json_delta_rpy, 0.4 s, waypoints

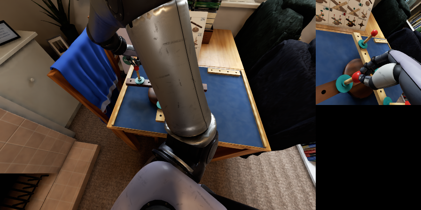R 448 -336 230, 9 -5 -99, -45 -89 0, 4, tips 13 32 104, 19 46 105, 5 50 105, -8 34 54. Base. Head -52 59. Camera 93 -55 593, 32 -40 -86, -78 -62 0

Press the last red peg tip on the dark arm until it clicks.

{"arm": {"position": {"x": -3.9, "y": -1.0, "z": 18.8}, "rotation": {"roll": -0.1, "pitch": 0.1, "yaw": 0.0}, "grip": 0.07, "thumb": {"thumb_x": -0.1, "thumb_y": -2.0, "thumb_z": 1.5}, "index": {"index_x": 0.8, "index_y": 3.0, "index_z": 0.7}, "middle": {"middle_x": 0.0, "middle_y": -1.3, "middle_z": -0.6}, "ring": {"ring_x": 0.0, "ring_y": -0.2, "ring_z": 1.8}}, "head": {"pan": 0.0, "tilt": -0.1}}
